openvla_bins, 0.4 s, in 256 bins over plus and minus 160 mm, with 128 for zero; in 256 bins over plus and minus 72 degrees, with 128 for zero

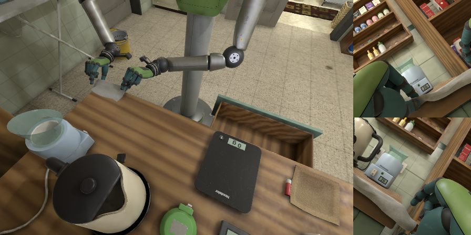R -363 -157 731, -18 98 2, -13 0 -99, 32, tips 15 14 125, 15 80 125, 7 43 74, -10 40 66, -21 39 59. L -225 -128 695, -58 81 0, 28 20 94, 0, tips 14 -41 124, 16 -55 126, 6 -45 63, -10 -43 56, -22 -42 51. Camera 1388, 2 -55 -83

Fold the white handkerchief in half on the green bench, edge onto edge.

129 126 131 134 129 127 86 128 128 128 128 128 128 128 128 128 128 128 128 128 128 128 128 128 128 128 128 128 0 128 128 128 128 128 128 128 128 128 128 128 128 128 128 128
